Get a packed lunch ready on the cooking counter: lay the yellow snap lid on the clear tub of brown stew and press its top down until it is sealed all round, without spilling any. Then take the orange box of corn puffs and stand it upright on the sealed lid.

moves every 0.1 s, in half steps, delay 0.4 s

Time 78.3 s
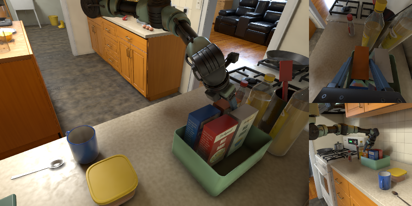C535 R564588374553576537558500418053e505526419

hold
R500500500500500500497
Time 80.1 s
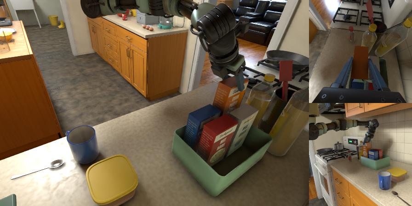C535 R564566374553577537557500418044e505515422

R455496553500546500500e507472622
R430500522500554500500e497478599
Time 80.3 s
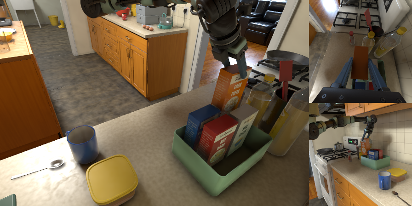C535 R564558378555577534552500415044e507509429

R409502486500558502500e501506566
R400502459500558502500e505520534
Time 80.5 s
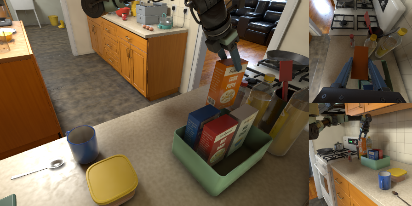C535 R563557386558577527542500409044e511505442

R400502445500554502500
R399500441500552500500
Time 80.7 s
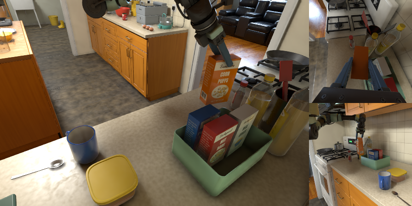C535 R558556391563576516526500403044e512502456

R399502441500552500500
R399502441500554502500
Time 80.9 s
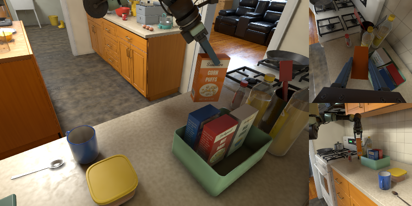C535 R548556391565576502504500400044e512502464

R401502437500554502500
R404504432500554500500e502504471
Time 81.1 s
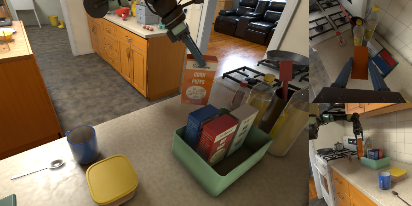C535 R537556385564576489483500401044e512503466

R407506428500556500500e502506467
R413508423500558502500e503514463
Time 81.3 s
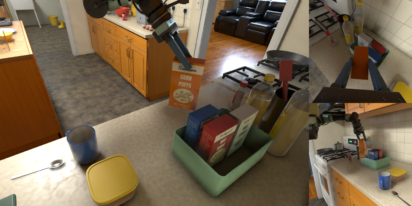C535 R526556379561576477464500407044e512504465

R418510418500558502500e504520459
R425512411500558500500e504524453
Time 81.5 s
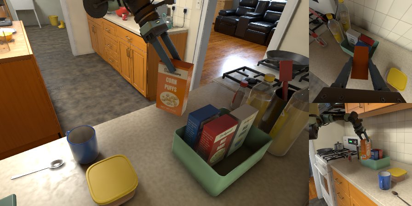C535 R515557372554576465446500416044e513505463

R433514406498558500500e501528449
R440516403498558500500
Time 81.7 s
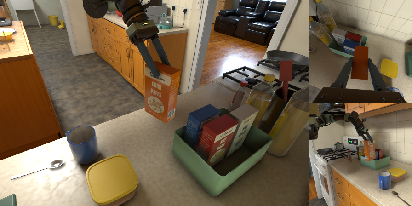C535 R505557364546576455429501429044e513505459

R445516405500558500500
R452514414500552500500e488516441
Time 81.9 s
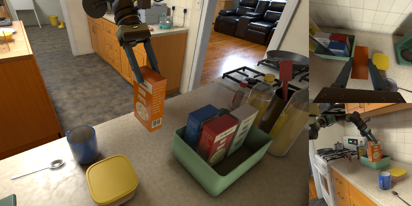C535 R496558355534577446415500447044e513507454

R460510429498544500500e487512449
R476506457498526500500e492510469
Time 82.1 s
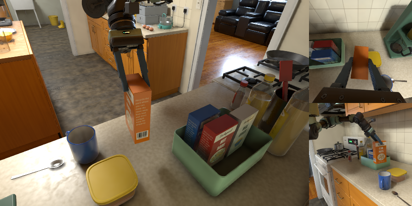C535 R488560345522577440406500467044e513510448

R492502485
hold
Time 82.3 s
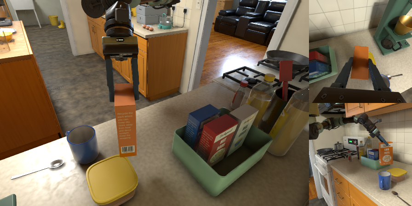C535 R482562334508577437401500488044e513513441

hold
R502500500500500500500
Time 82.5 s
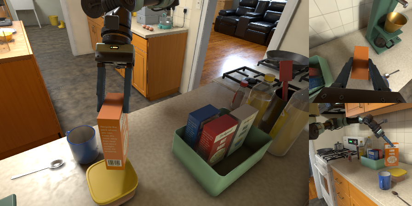C535 R477563326497577436400500505044e511514435

hold
R499506494
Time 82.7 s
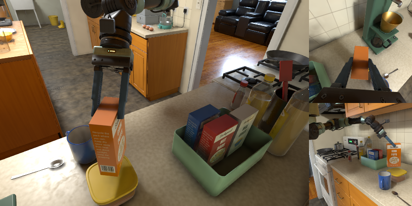C535 R476564324494577436400500509044e511515434

R492522485
R489534477
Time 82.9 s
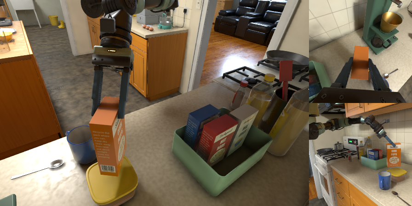C535 R476563324494576436400500509044e511515434

R491530481
R494522487
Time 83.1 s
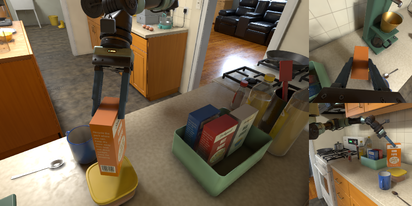C535 R476564324494577436400500509044e511515434

R497518494
R497516496
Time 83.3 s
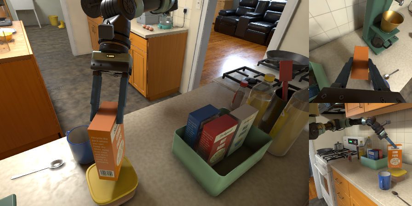C535 R475567322494577436400500509044e510516432

R498516498
R500514500
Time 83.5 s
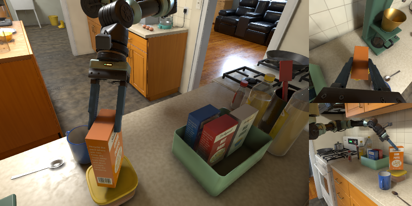C535 R474570320494577436400500509044e509518430

R500508502
hold
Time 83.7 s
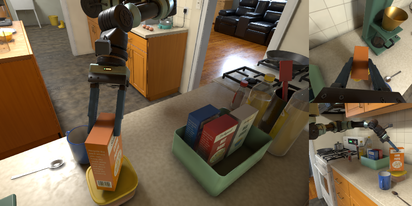C535 R474572319494577436400500509044e509520429

hold
R500502500502500500521
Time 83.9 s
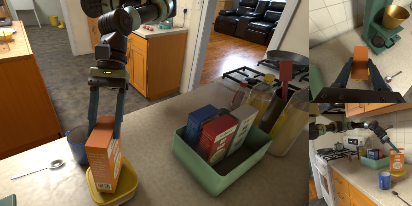C535 R473574319494577436400500509044e509521428

hold
hold
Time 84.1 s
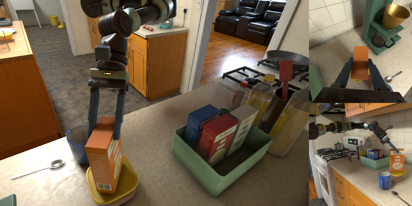C535 R473574319494576436400500509044e509521428

hold
R502498502
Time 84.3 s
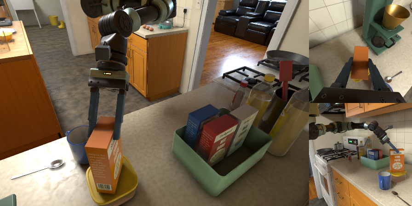C535 R473574319494576436400500509044e509521428

R501482510
R503462520
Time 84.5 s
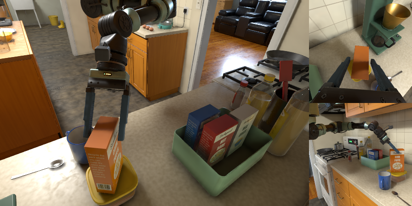C535 R473574319494577436400500509065e509521428

R502450528e508470527
R501446534e509468533
R497456551e510470543
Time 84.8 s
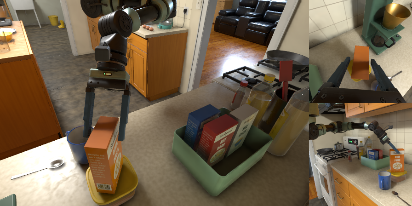C535 R473574319494577436400500509065e509521428

R493470568500500500509e514476559
R491482582e516486571
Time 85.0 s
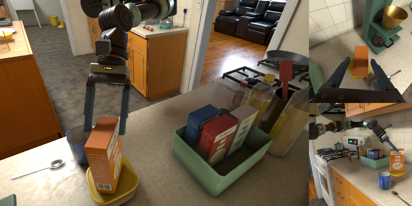C535 R474570321494577436400500509065e510519430

R490488586500500500514e512488573
R489494578e509494567
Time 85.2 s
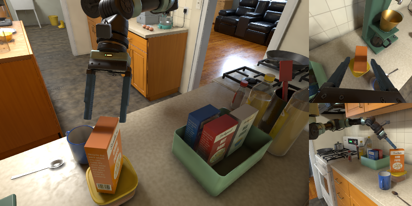C535 R474564325494577436400500509065e511515434

R491494564e503492554
R493498537
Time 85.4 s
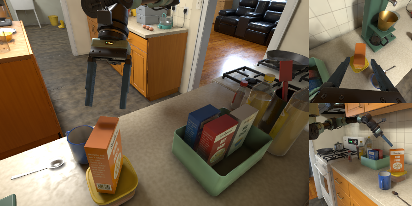C535 R473561333494577436400500509066e512513440

R498500512
hold
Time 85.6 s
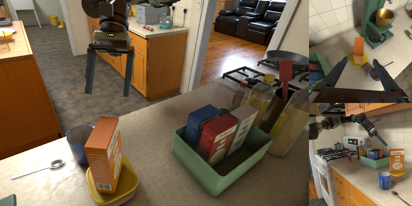C535 R472559342495576436400501509080e514511448

hold
hold
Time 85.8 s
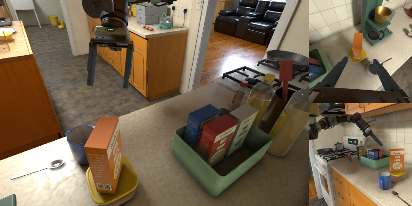C535 R471559350495576436400501509080e514511455

R498500500
hold
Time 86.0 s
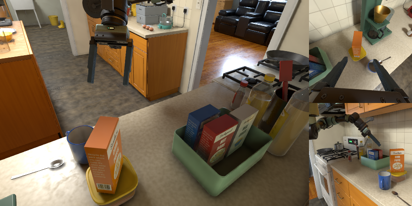C535 R471558351495576436400501509080e514510456

hold
hold
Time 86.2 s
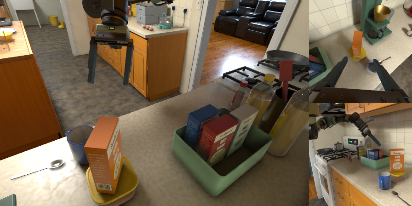C535 R471559351494577436400500509080e514510456

hold
hold
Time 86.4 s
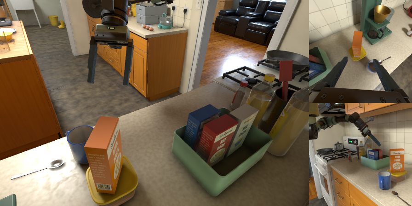C535 R471559351494577436400500509080e514510456

hold
hold
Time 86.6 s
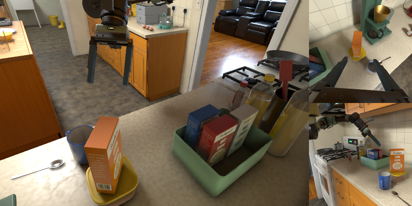C535 R471559351494577436400500509080e514510456

hold
hold
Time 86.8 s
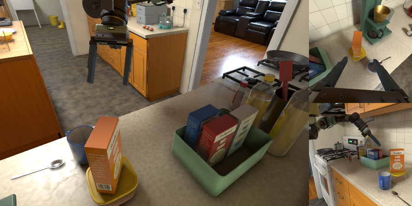C535 R471559351494577436400500509080e514510456

done
